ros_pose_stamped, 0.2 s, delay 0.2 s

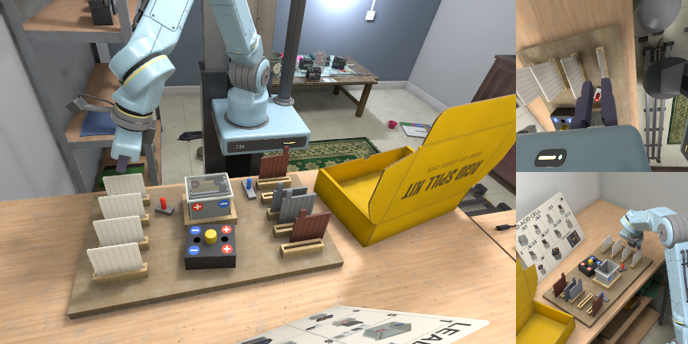R 496 -360 141, 3 -34 -94, -100 0 -3, 13. Camera 1003 -245 513, -74 24 -63, 25 97 8
pose: {position: {x: 0.4961, y: -0.3597, z: 0.1409}, orientation: {x: 0.694, y: -0.698, z: 0.134, w: 0.112}}
gripper: {position: 0.0130}

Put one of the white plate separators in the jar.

pose: {position: {x: 0.4944, y: -0.3638, z: 0.1329}, orientation: {x: 0.694, y: -0.698, z: 0.134, w: 0.113}}
